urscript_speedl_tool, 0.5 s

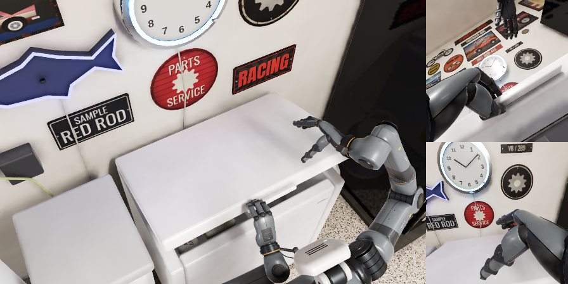R 277 995 762, -71 70 11, -7 -23 97, 96, tips 17 -13 122, 29 106 123, 6 107 125, -18 107 121. L 155 1233 667, -30 31 90, 11 95 -29, 14, tips 18 -27 124, 24 -57 123, 6 -58 123, -14 -57 120. Camera 1599, 0 80 61, 100 0 0

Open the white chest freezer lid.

speedl(in_tool([0.000, 0.000, 0.000, 0.00, 0.00, 0.00]), a=5) # right
rq_move(0) # right
set_thumb([0.000, 0.000, 0.000]) # right
set_index([0.000, 0.000, 0.000]) # right
set_middle([0.000, 0.000, 0.000]) # right
set_ring([0.000, 0.000, 0.000]) # right
speedl(in_tool([-0.013, -0.228, 0.017, -0.24, 0.07, 0.05]), a=5) # left
rq_move(255) # left
set_thumb([0.000, 0.005, 0.003]) # left
set_index([-0.002, 0.006, -0.004]) # left
set_middle([0.000, 0.000, 0.000]) # left
set_ring([0.000, 0.000, 0.000]) # left
